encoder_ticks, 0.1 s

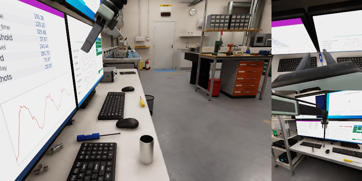R joints 71 247 22 -63 -42, 410 -811 374, 46 -33 -83, -58 -82 1, 49. Torso joints 836. Camera 701 -309 387, -70 -65 -29, -68 74 -1
2861,247,2294,1334,1574,49,836

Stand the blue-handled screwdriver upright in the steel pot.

2872,250,2309,1345,1570,49,836
